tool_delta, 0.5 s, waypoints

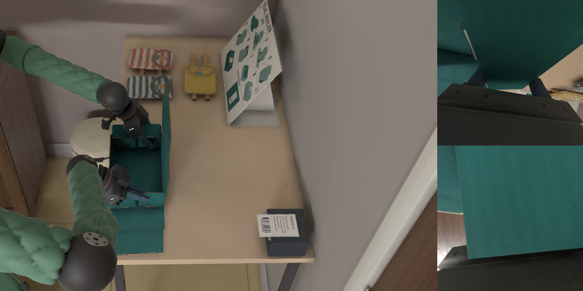R -119 1266 919, 81 58 3, -4 1 100, 2. L -125 1267 1169, 51 86 3, -8 1 100, 75. Camera 2097, 6 74 67, 100 -8 0

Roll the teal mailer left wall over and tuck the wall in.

R506502506498501499498 L509491512500501503491
